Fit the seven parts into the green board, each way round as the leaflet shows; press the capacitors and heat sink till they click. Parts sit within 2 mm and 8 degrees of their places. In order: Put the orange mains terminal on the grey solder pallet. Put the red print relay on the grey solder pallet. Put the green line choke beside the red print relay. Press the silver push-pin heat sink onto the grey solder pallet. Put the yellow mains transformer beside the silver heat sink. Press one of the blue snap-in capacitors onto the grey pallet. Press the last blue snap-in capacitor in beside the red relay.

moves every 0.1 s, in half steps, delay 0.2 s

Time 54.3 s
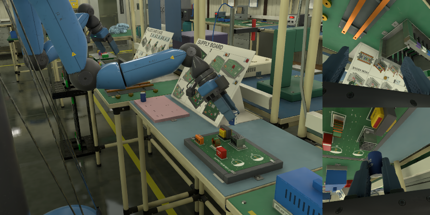C520 R558590465551577462560500580024e450552476 L437565642533586538424501565094e373556568

R536542419498522500500
R523554454500510500500
R510544481
R502524496
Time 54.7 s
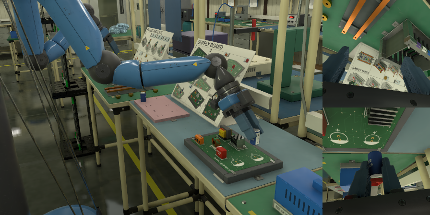C520 R567598447543577452574501567024e462547473 L437565642533586538424501565094e373556568

R498512502
hold
hold
hold
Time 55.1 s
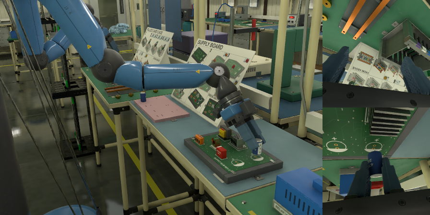C520 R567602447543577452574501567024e463546473 L437565642533586538424501565094e373556568

R500506500500502500500
R500510502
R502510502
R500510500
R500514500
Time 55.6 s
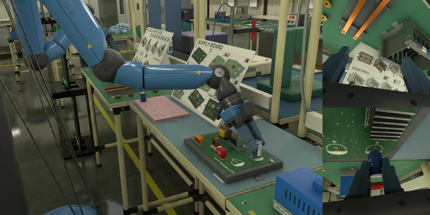C520 R567603447542577452575501567024e463546473 L437565642533586538424501565094e373556568

R500520500
R500524500
R500528500
R500526500
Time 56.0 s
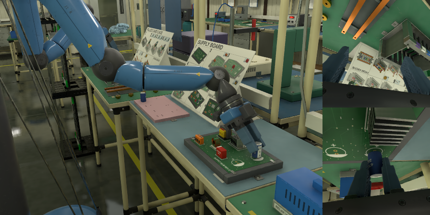C520 R567605447543576451574500567024e464545473 L436565642534586538424501565094e372556568

hold
R500514500
R500508500
R500502500
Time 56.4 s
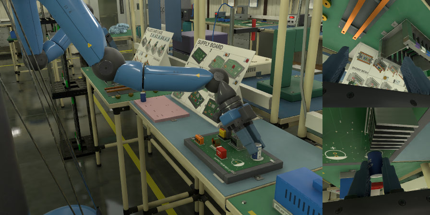C520 R567605447544576451574500567024e464545473 L436565642534586538424501565094e372556568

R500496500
hold
hold
R500496500500500500510
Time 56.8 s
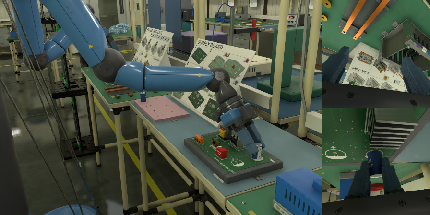C520 R567605447542577452574501567024e464546473 L437565642533586538424501565094e373556568

hold
hold
hold
R498496502
R496484504
